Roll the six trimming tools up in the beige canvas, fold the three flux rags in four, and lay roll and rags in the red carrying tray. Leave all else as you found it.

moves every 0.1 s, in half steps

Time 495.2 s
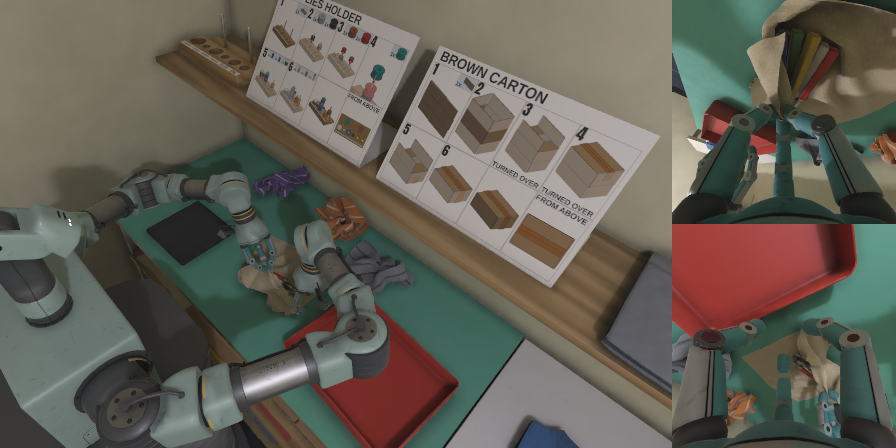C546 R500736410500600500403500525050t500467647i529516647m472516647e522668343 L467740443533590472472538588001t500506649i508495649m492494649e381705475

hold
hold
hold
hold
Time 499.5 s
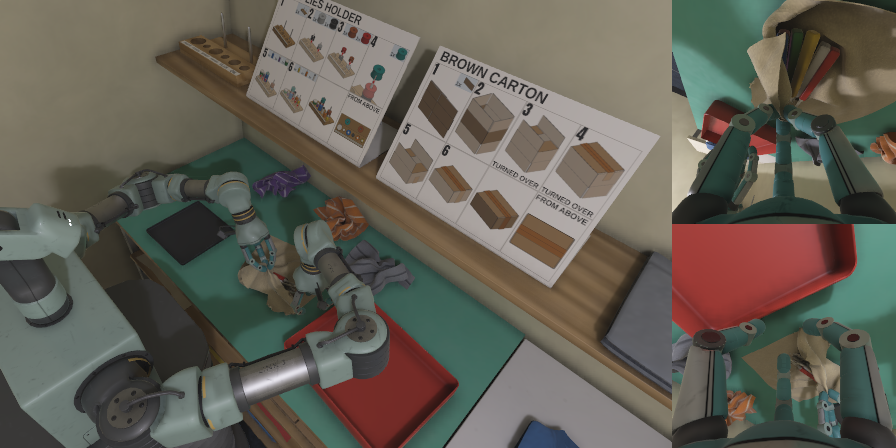C546 R500736410500600500403500525050t500467647i529516647m472516647e522668343 L467740443533590472472538588001t500506649i508495649m492494649e381705475

hold
hold
hold
hold
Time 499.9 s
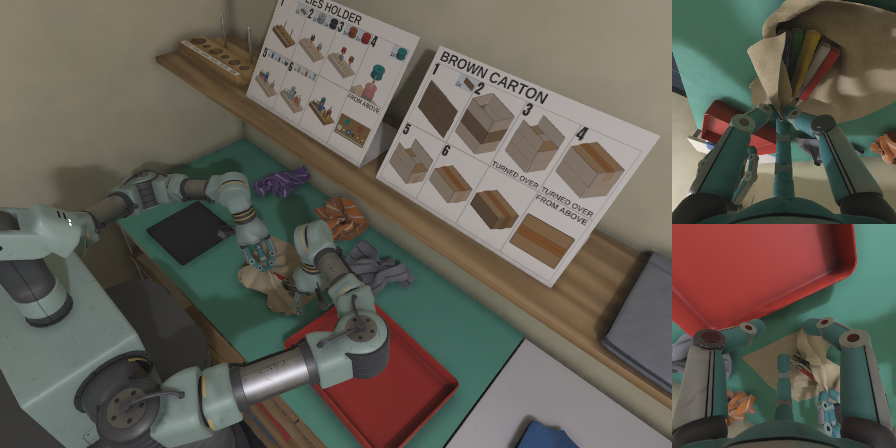C546 R500736410500600500403500525050t500467647i529516647m472516647e522668343 L467740443533590472472538588001t500506649i508495649m492494649e381705475

hold
hold
hold
hold
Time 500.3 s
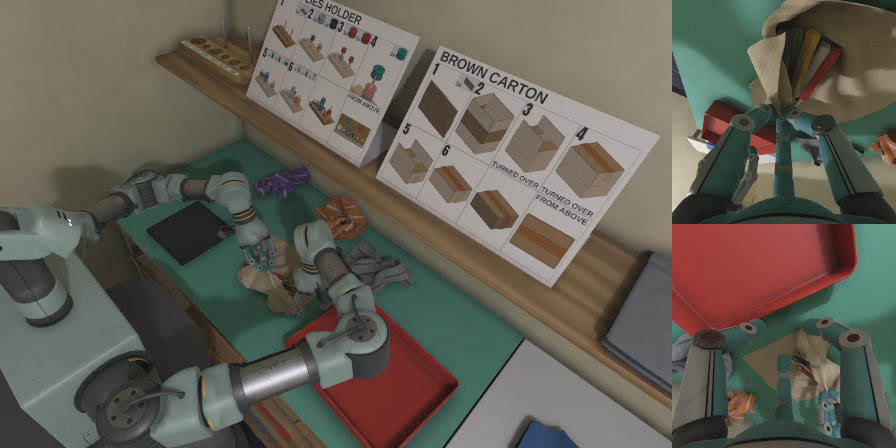C546 R500736410500600500403500525050t500467647i529516647m472516647e522668343 L467740443533590472472538588001t500506649i508495649m492494649e381705475

hold
hold
hold
hold
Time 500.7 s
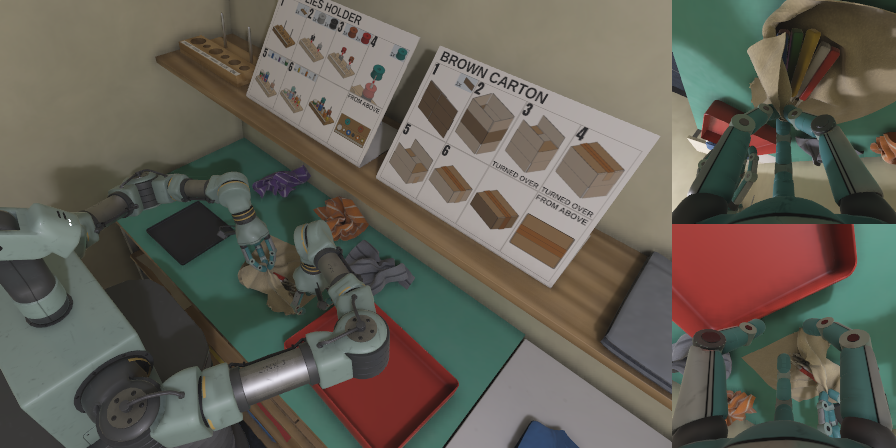C546 R500736410500600500403500525050t500467647i529516647m472516647e522668343 L467740443533590472472538588001t500506649i508495649m492494649e381705475

hold
hold
hold
hold
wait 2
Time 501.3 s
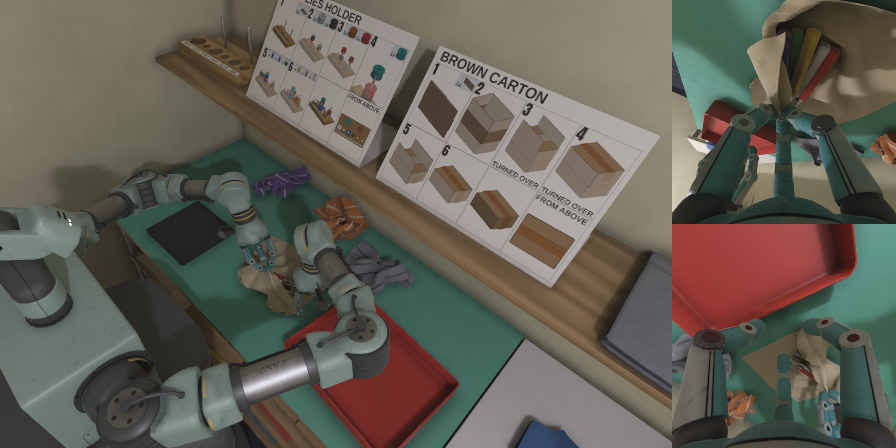C546 R500736410500600500403500525050t500467647i529516647m472516647e522668343 L467740443533590472472538588001t500506649i508495649m492494649e381705475

hold
hold
hold
hold
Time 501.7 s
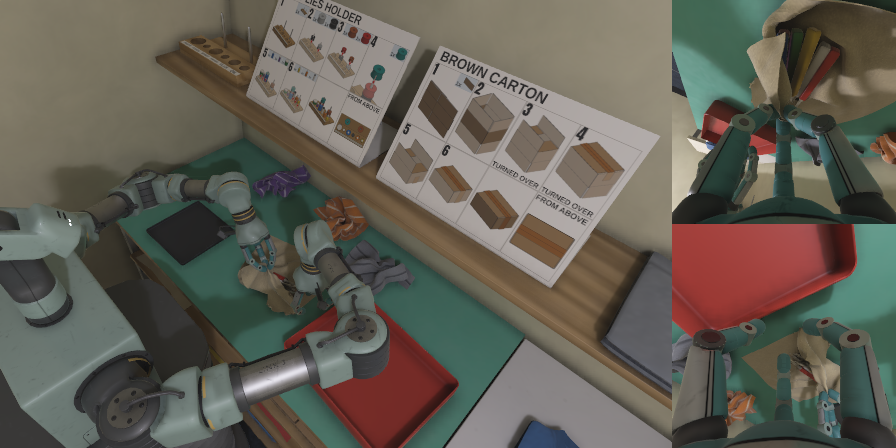C546 R500736410500600500403500525050t500467647i529516647m472516647e522668343 L467740443533590472472538588001t500506649i508495649m492494649e381705475

hold
hold
hold
hold
hold
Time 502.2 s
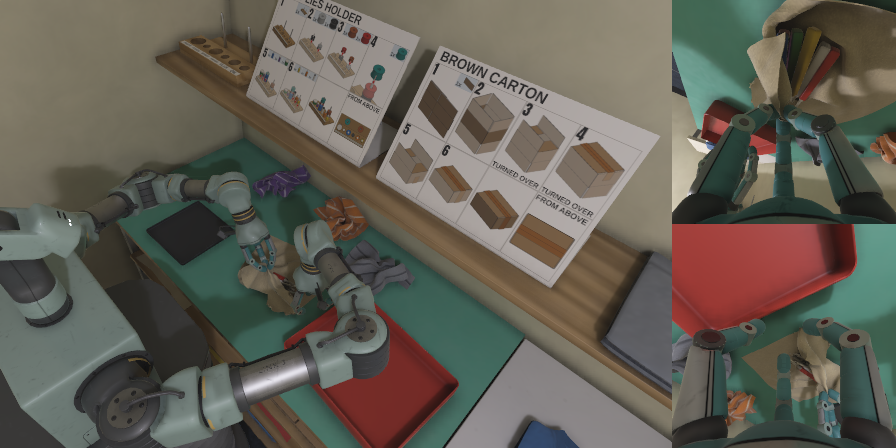C546 R500736410500600500403500525050t500467647i529516647m472516647e522668343 L467740443533590472472538588001t500506649i508495649m492494649e381705475

hold
hold
hold
hold
hold
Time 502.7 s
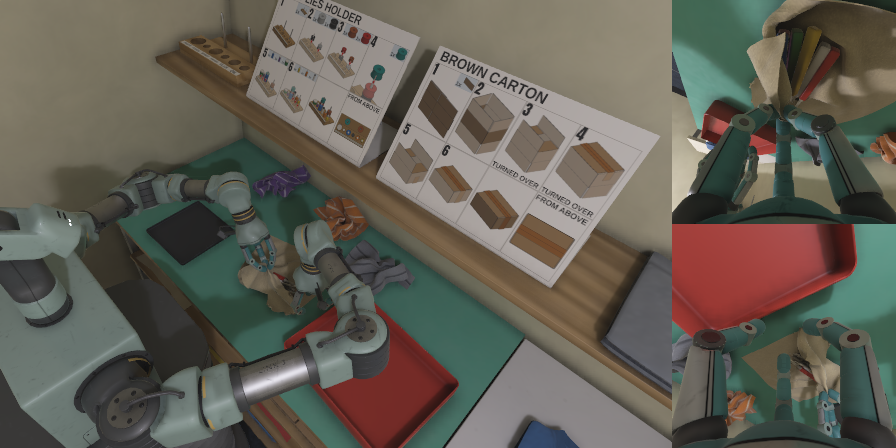C546 R500736410500600500403500525050t500467647i529516647m472516647e522668343 L467740443533590472472538588001t500506649i508495649m492494649e381705475

hold
hold
hold
hold
hold
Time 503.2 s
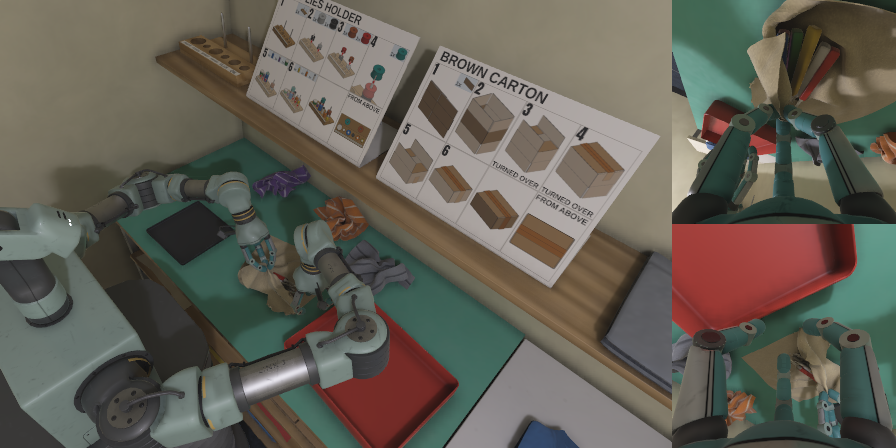C546 R500736410500600500403500525050t500467647i529516647m472516647e522668343 L467740443533590472472538588001t500506649i508495649m492494649e381705475

hold
hold
hold
hold
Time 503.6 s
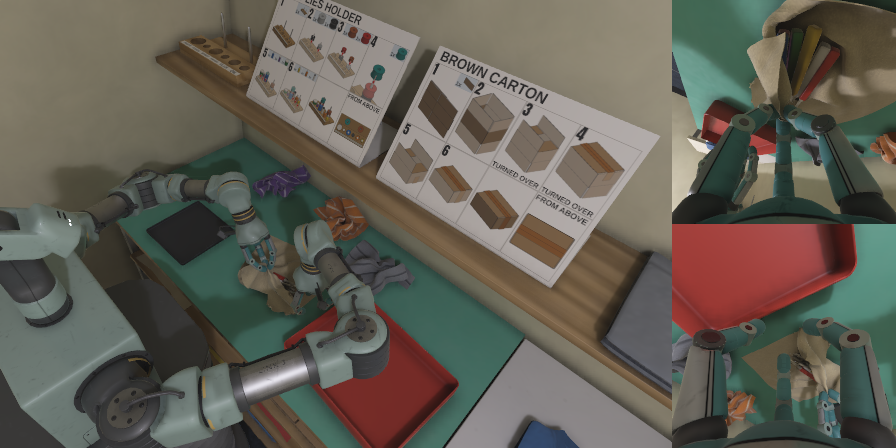C546 R500736410500600500403500525050t500467647i529516647m472516647e522668343 L467740443533590472472538588001t500506649i508495649m492494649e381705475

hold
hold
hold
hold
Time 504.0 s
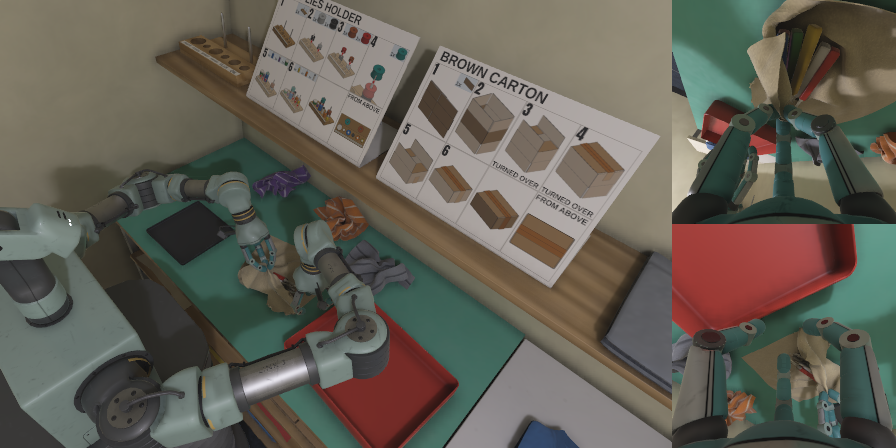C546 R500736410500600500403500525050t500467647i529516647m472516647e522668343 L467740443533590472472538588001t500506649i508495649m492494649e381705475

hold
hold
hold
hold
